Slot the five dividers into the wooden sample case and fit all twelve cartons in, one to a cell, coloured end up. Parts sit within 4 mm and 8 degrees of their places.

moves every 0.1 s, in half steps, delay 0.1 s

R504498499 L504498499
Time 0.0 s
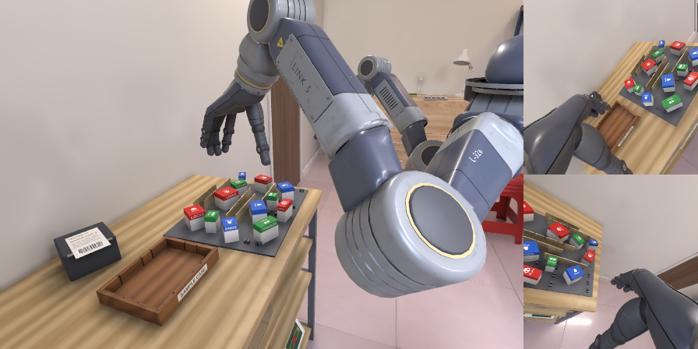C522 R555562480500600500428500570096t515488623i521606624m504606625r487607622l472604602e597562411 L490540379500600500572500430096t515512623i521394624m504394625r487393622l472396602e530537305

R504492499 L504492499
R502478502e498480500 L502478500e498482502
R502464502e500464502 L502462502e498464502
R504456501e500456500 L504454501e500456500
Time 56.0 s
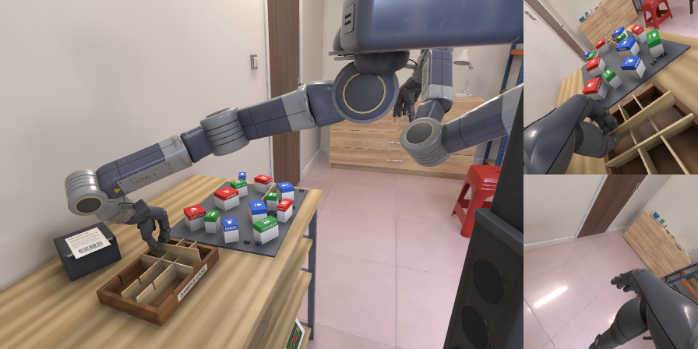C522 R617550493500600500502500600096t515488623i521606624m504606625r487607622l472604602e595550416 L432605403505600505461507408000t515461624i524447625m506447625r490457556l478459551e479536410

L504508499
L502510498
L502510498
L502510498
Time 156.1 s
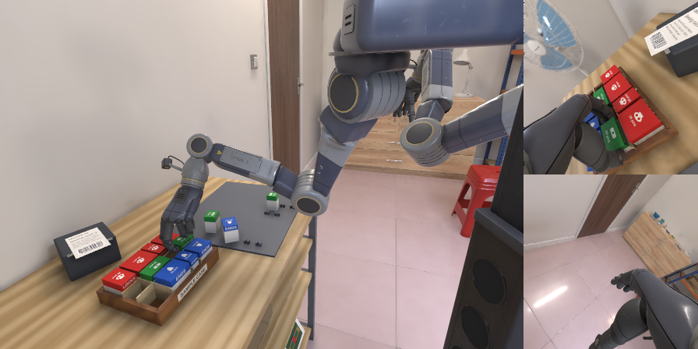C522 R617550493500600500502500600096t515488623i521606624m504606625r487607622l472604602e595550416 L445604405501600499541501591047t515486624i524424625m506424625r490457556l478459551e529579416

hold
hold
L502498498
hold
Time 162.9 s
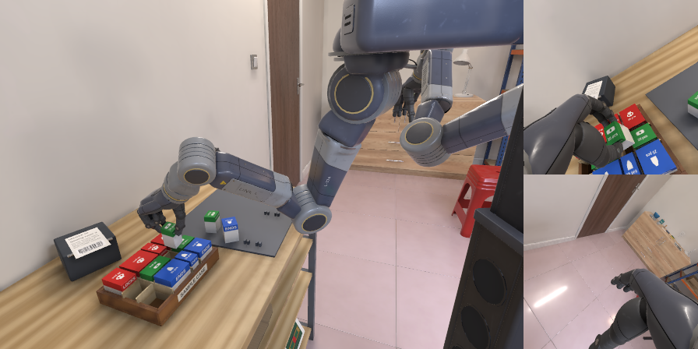C522 R616550493500600500502500600096t515488623i521606624m504606625r487607622l472604602e595550416 L442589395495598517592511462029t515475624i524431625m506431625r490457556l478458551e524583403

hold
hold
hold
hold
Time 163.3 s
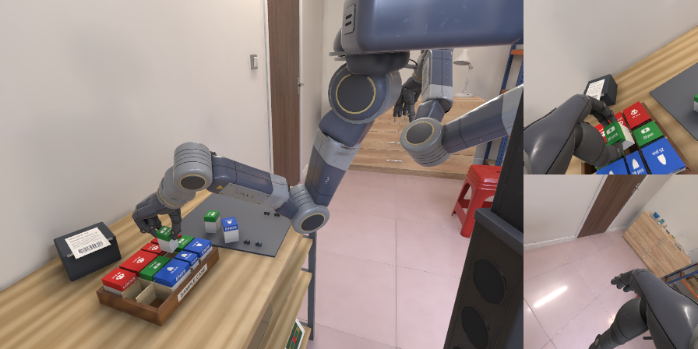C522 R617550493500600500502500600096t515488623i521606624m504606625r487607622l472604602e595550416 L441589393495598518592512462029t515475624i524431625m506431625r490457556l478458551e522583402

L503504497
L503508497498502502500
L503510497
L504510499
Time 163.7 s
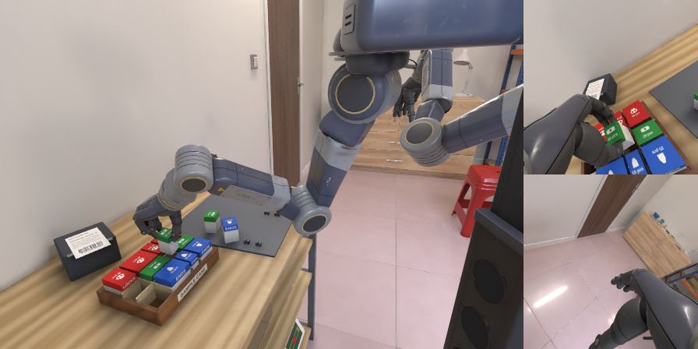C522 R617550493500600500502500600096t515488623i521606624m504606625r487607622l472604602e595550416 L441591393494598517592512462029t515475624i524431625m506431625r490457556l478458551e524584402

L504510499
L503508497500502502500
L503508497
L501510496
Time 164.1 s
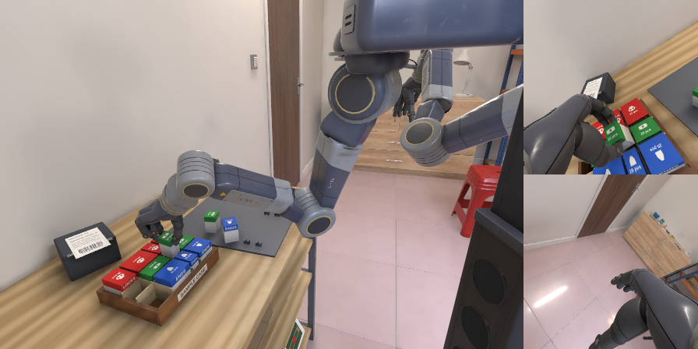C522 R617550493500600500502500600096t515488623i521606624m504606625r487607622l472604602e595550416 L441593393494598517591513461029t515475624i524431625m506431625r490457556l478458551e526584401

L503508495
L505504493
L503502495496500499500
L500504502489500498500
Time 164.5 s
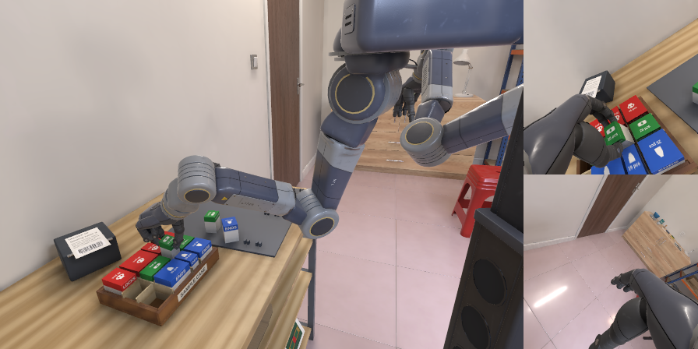C522 R617550493500600500502500600096t515488623i521606624m504606625r487607622l472604602e595550416 L442595392494598517591513461029t515475624i524431625m506431625r490457556l478458551e527585400

L500506508487500497500
L499508506487500497500
L499508506489500496500
L499508506489500496500
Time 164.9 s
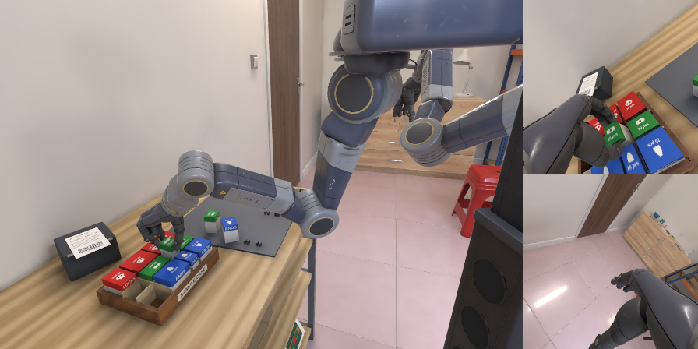C522 R617550493500600500502500600096t515488623i521606624m504606625r487607622l472604602e595550416 L441597393496600507591506460029t515475624i524431625m506431625r490457556l478458551e528585400

L499508506489500496500
L499506504489500498500
L500508502494500499500
L502510500
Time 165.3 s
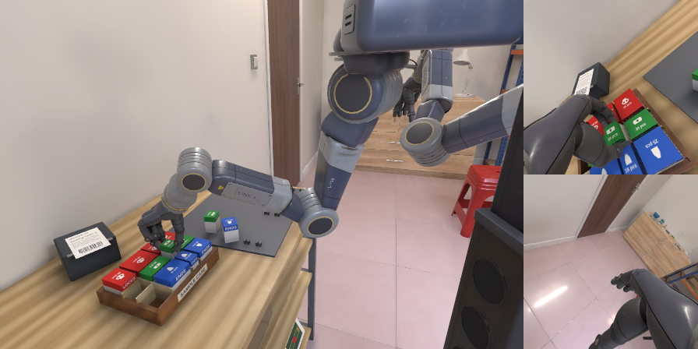C522 R617550493500600500502500600096t515488623i521606624m504606625r487607622l472604602e595550416 L441599395498600499591501459029t515475624i524431625m506431625r490457556l478458551e528585401

L502506498
hold
hold
Lt500494499i500503500m500503499
L502496498t500499500i500501500m500501500
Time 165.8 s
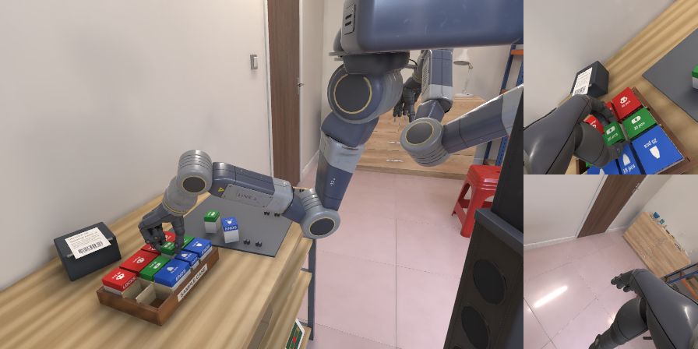C522 R617550493500600500502500600096t515488623i521606624m504606625r487607622l472604602e595550416 L441600395498600499591501459029t515475624i524431625m506431625r490457556l478458551e529585400

Lt500501500i500499500m500499500
Lt500502500i500497500m500497500
Lt500503500i500496500m500496500
L504494499t500499500i500500499m500501500
